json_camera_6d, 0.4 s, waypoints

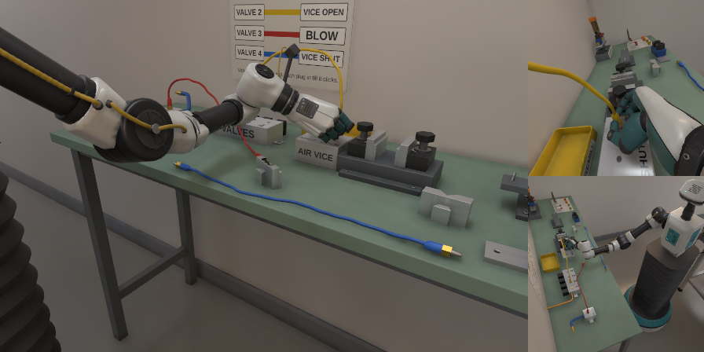R 178 -107 832, 60 35 72, 65 31 -70, 3, tips 18 34 106, 18 57 108, 7 45 63, -10 43 56, -22 42 50. Base. Camera 1181, 0 -91 -41
{"arm": {"position": [0.178, -0.107, 0.832], "rotation": [0.467, -0.883, 0.044, 0.649, 0.309, -0.695], "gripper": 0.003, "thumb": [0.018, 0.034, 0.106], "index": [0.018, 0.057, 0.108], "middle": [0.007, 0.045, 0.063], "ring": [-0.010, 0.043, 0.056], "little": [-0.022, 0.042, 0.050]}, "base": [0.000, 0.000, 0.000]}

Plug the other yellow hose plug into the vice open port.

{"arm": {"position": [0.173, -0.098, 0.837], "rotation": [0.584, -0.780, 0.224, 0.652, 0.286, -0.702], "gripper": 0.000, "thumb": [0.020, 0.056, 0.092], "index": [0.023, 0.036, 0.092], "middle": [0.007, 0.045, 0.063], "ring": [-0.010, 0.044, 0.056], "little": [-0.021, 0.041, 0.050]}, "base": [0.000, 0.000, 0.000]}
